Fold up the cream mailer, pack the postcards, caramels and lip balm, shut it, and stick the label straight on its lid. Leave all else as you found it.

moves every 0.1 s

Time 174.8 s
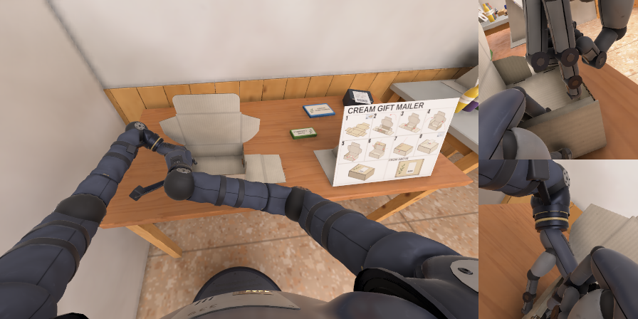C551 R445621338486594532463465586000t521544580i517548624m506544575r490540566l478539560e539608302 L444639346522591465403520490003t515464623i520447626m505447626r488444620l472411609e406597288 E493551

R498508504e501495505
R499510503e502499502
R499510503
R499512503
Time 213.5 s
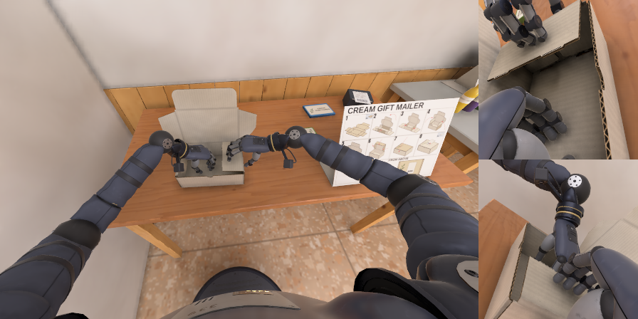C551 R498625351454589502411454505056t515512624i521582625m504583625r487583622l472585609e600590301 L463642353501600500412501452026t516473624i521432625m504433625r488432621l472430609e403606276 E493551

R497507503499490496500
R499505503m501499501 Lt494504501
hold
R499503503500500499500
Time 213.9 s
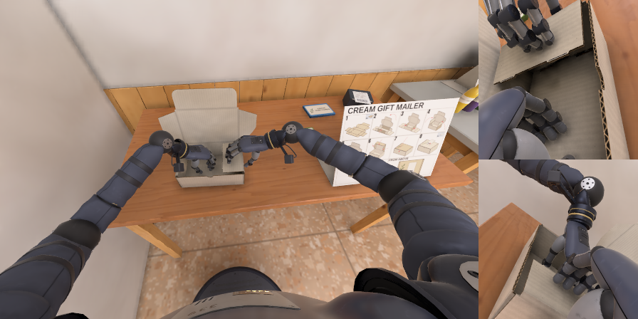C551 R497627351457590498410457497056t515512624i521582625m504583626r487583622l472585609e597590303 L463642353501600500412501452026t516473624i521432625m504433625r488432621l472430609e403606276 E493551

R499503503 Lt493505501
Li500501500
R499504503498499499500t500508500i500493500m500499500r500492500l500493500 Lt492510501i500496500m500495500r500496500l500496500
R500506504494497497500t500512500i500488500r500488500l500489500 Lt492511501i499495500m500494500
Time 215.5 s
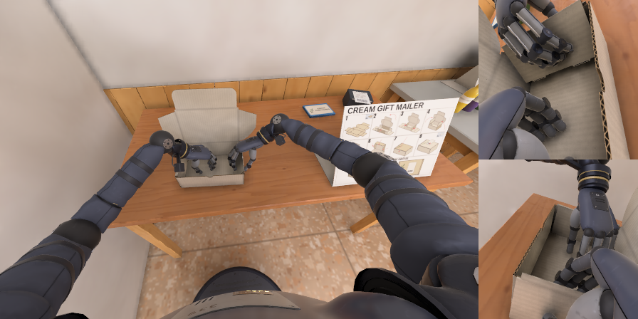C551 R500635351480591462402479502026t515529623i521568625m504572624r487574621l473573609e582587313 L463642353500600500412501452031t515475624i521429625m504428625r488428621l472426609e403606276 E493551

Rt501507499i500495499m500498500l500499500 Lt492519501
Rt501508499i500494499m500497500
Rt501510497i500493498m500496499r500498500l500498500 Lt492520501m499499501
Rt501512497 Li500495502
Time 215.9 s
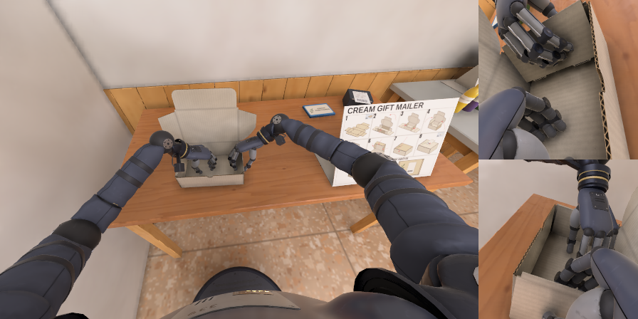C551 R500635351480590462402479502023t516530623i521567625m504570625r487573622l473572609e582587313 L463642353500600500412501452032t515475624i521429625m504429625r488428621l472426609e403606276 E493551

R499504504497499499500t501513496i499492498m500496499r500498500
R501506504495499498500t501514496r501497499l500498500 Lt492520500i499495501
R501506504496500498500i499491498m500495499 Lm500498500
R502506503t500513496i500490498 Lt493520500
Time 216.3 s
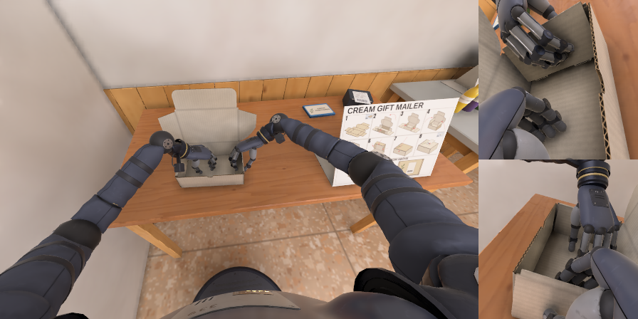C551 R500636351482589458402481501019t516533623i521566625m504569625r488571621l473571609e580587314 L464642353501600501412501453033t515476624i521430626m503428626r488428621l472426609e403606276 E493551

R503507502t500514495i500489497m500494498r500498500l500498500
R503508501t500514495i500488496m500494498l500497499 Li500494501
R502508501t500514495i499486496m500493498r500497500 Lm501499501
hold
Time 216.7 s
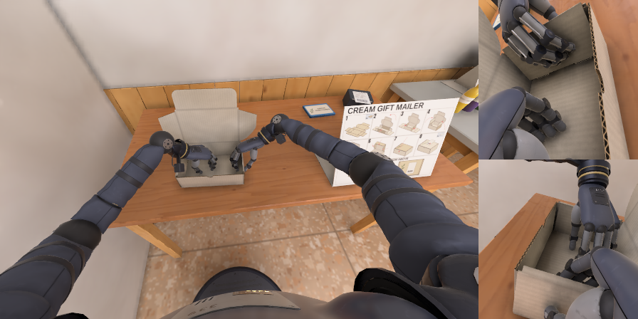C551 R501636351482589458402481501015t516537622i521565625m504568624r488570621l473570609e581587314 L464642353501600501412502453033t515476624i521429626m504428625r488428621l472426609e403606276 E493551

R502507501t500514495i499486496r500497499l501497500 Lm501500500
Rt500515495i500486496m500494498r500497499 L494524499i500493500
Rt500516494i500485495m500493498l501497500
R502508502t500517494i500484495
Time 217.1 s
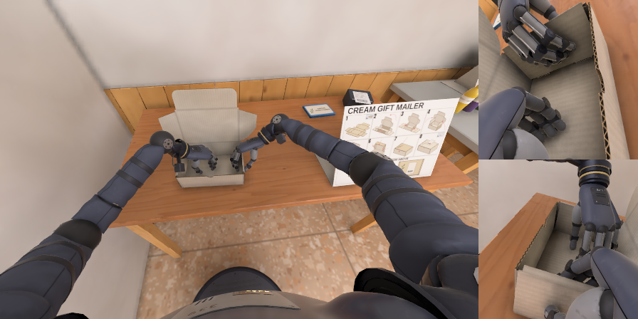C551 R502636351482589458402481501013t516537622i521564625m504567624r488569621l473569609e581587314 L464642353501600501412501453034t515476624i521427625m504428625r488428621l472426609e404606277 E493551

Rt500519493i499483495m501492498r500497500 Lt498505501i500503500m500501500
Lt501488498i500510499m500505499
Rt500521492i499482494m501491497r500497500l500497500 Lt502475493i499517497m500508498
Rt500522491i500481493r500496499 Lt503470490i499521495m500508497
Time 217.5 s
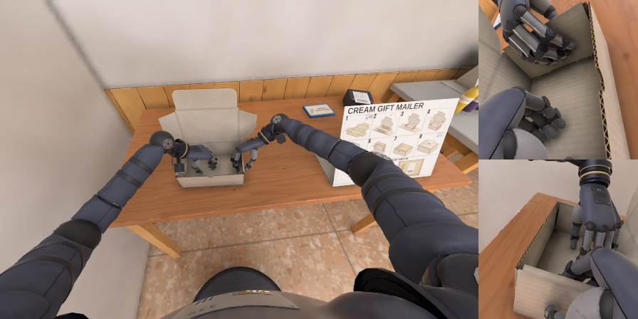C551 R502636351483589458402481501012t516538622i520563625m504565624r488567621l473568609e581587314 L464642354502600501412502453027t516471623i522426625m505432624r488428621l472426609e404606276 E493551

Lt502479493i499518496m500504499
Rt500523489i500481492r500496499l501497500 Lt498521506i500500501m499494502
R501507501 L491522497
R501509501t500514495i500489496m500495498r500498500l500498500 Lt498526507i500495502m500491502r500497500l501497500
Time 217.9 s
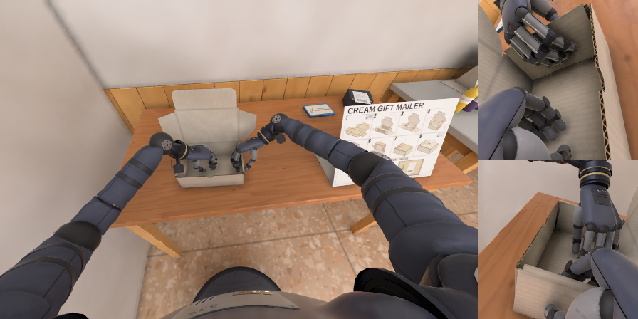C551 R502636351483589458402482500010t517538622i521563625m505565624r487566621l473567609e580587314 L464643354504600502412505453016t516462621i521429624m504433624r488428621l472426609e403607275 E493551

R501512501t500501500i500499500m500499500r500501500l500501500 L493522497t499519503m500492501
R501516501t500499500i500502500m500502500r500502500l500502500 Lt499521503i499497501m500493501
R501519501t499499500m500502500r500502500l500502500 Lt498523503i499497501m500494501l500499500
R502520501i500501500 Lt498524503
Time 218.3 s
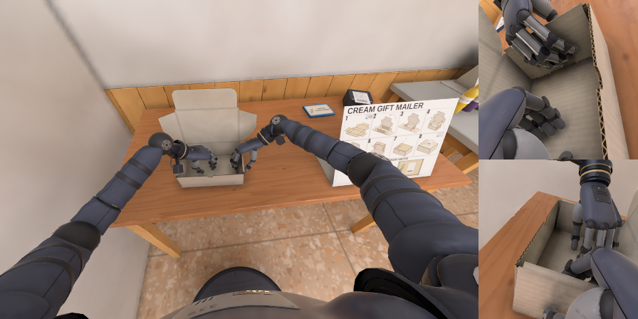C551 R501638351483590460402481500016t517534623i521565625m505567624r487568621l473569609e580588314 L464643354504600502412504453029t516470622i521426625m504425625r488425621l473424609e403607276 E493551

R503521501l500501500 Lt499525503
R503522500 Lt499527502
R503523500t499503499 Lt499528502
R503523500t499504499 Lt499529501i501498500m500499500
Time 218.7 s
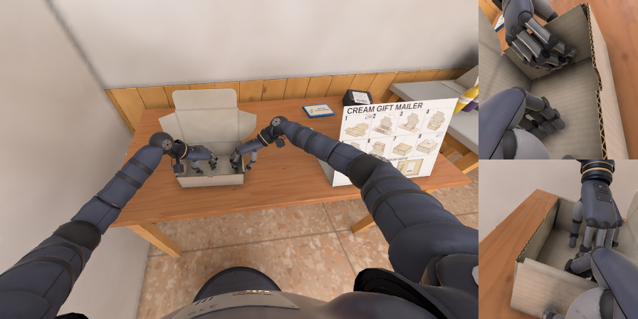C551 R501639352482591463402480499018t517534623i521566625m504567625r487568621l472570609e580588314 L464642354502600502412503453034t515474623i520426626m504424625r488425621l473423609e403607277 E493551

Rr500499500 Lt499528501m500500501
Rt499505499r500497500 Lt499529501m500501500
Rt499506498m500499500 L494523499t499508502i500502500
Rm500498500 Lt500490499i500509499m500504499
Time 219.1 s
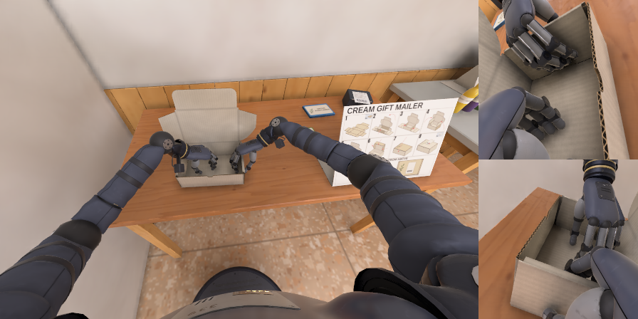C551 R501640352482592464402480499018t517534623i521566625m504567624r487567621l472570609e580588314 L464642354501600501412502453038t516478623i521426625m504424625r488425621l473423609e403606277 E493551

R504516499491502499500t498495501i500496500m500497501r500501500 Lt502476494i499515497m500508498
R504511499t498494502m500501501 Lt502473492i499517496m500509498
R503507500t499500501i500498500m499500500r500499500 Lt501480495i499515497
R504503500t502519494i499490497m500495498r501497499l501499500 L494522499t498522505i500499501m500495502
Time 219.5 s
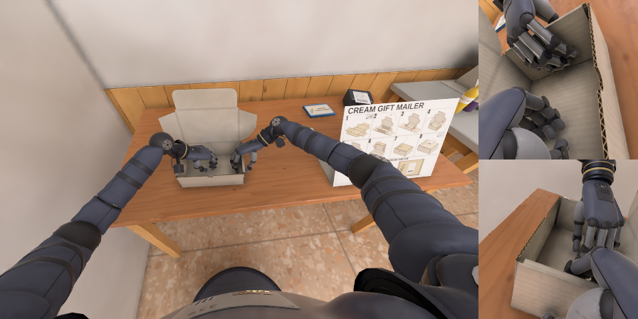C551 R501639351483591462402481499021t515529624i521565626m504567625r487567621l472570609e581588313 L464643353504600502412504453008t518453617i521428624m504432623r488425621l473423609e403607275 E493551

R504501500t504535484i499482493m500490496r501495499 Li500497502
R503502501t505536481i499479491m501490496r501495499l500498500 Li500496502m500493502
Rt506536480i500480491m500490496r500496499l501497500 Lt498519504i500497502m499494502
R500502503500500500500t506535481i500481492m500492497r500497499l501497500 L500502502500500500500t498520503m499494501
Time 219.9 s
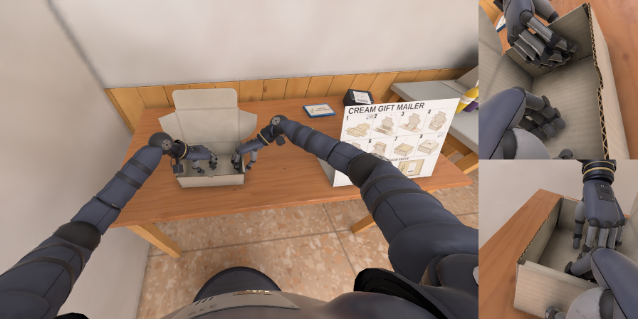C551 R502638350484590460402482499007t515537622i521559624m504560623r488562620l472569609e580588314 L464643353504600502412504453026t517468622i521426625m504428625r488425621l473423609e403607275 E493551

Rt506536481m500493498r500497500l501496500 Lt498522503m499494501
Rt505534481i498483493r500498500l501496499 L500504502t498519502m500498500
Ri498481492m500494498r500498500 Li500501499m500502500
Rt504535480i498480491m500492497r500498500l501497500 Li500502499
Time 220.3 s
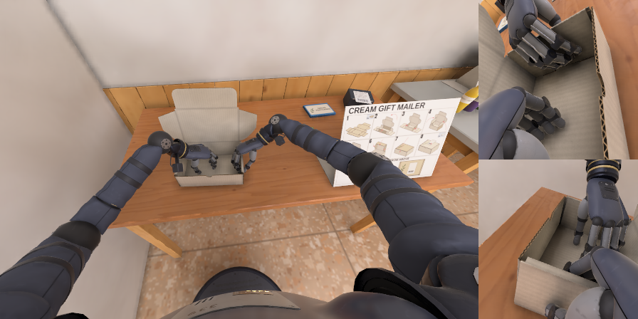C551 R502638350486591461401483497004t516540622i522558624m504558623r488559620l473565608e580587313 L464641353504600502412505453045t515484625i521424626m504424626r488425621l473423609e403607275 E493551

Ri497479491l500499500
R502500500496503502500 L497512499499500502500t499507500
R504498499493505503500t504536479r500497499l499498500 L494522497498500504500t499505500
R504498500493505503500 L494525496497500504500t498505500
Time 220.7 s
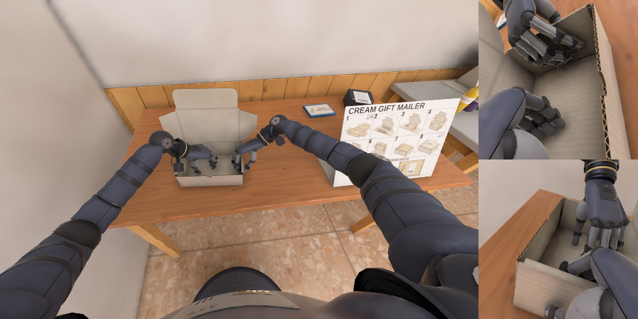C551 R502638350484590459402482499004t516538623i527556625m504557623r488558620l473564609e581588313 L464642354502600501412502453043t517483624i521426625m504426625r488425621l473423609e404606276 E493551

R504499502495504502500 L495525496t497506501
R503500503
Rt506538478i492480490m501494498l501498500 Lt496507501m501500500
R503501503 L496524496499500501500
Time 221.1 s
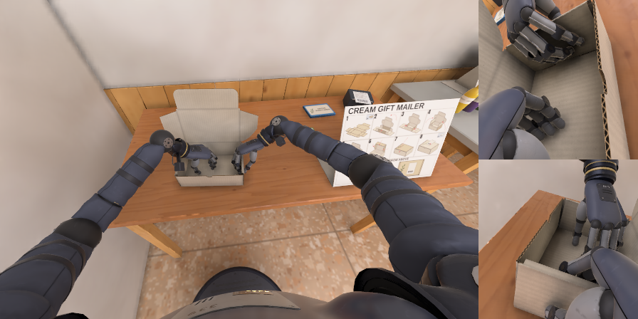C551 R502638350483590459402482500004t515538623i527556625m504557623r488557620l473563609e581588313 L463642354500600500412500453041t517481624i521425625m504425625r488425621l473423609e404606277 E493551

Ri493479489 Lt495507501
L496524497
R503501504
Rt508537478i499480491m500493497 Lt495507501
